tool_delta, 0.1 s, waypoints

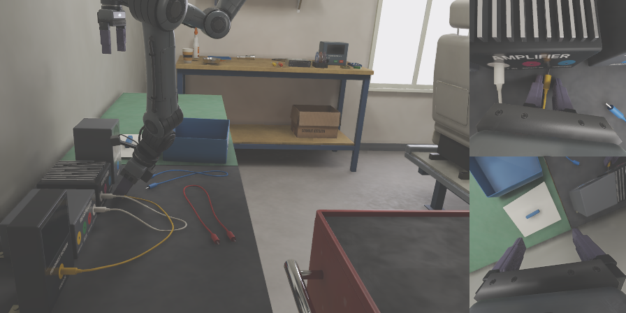R -394 136 1404, 0 100 0, -20 0 -98, 94. L -298 492 1054, -54 84 8, 15 0 99, 23. Base. Camera 511, 1 33 94, 100 -4 0

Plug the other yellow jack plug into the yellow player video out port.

L500500499501500499479 B500500500
